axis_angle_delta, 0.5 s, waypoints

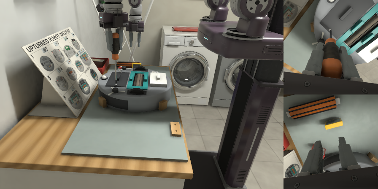R 460 -213 170, 0 0 -100, -100 1 0, 32. L 514 149 244, 0 0 -100, -84 -54 0, 30. Base. Camera 386 914 436, 2 -89 -46, -100 -4 3

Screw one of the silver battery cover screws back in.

right position: 0.0 0.0 0.0; rotation: 0.50 0.11 0.86 0.1
left position: 0.1 0.1 -0.8; rotation: 0.00 -0.01 1.00 38.0; gripper: 2.1
base: 0.0 0.0 0.0
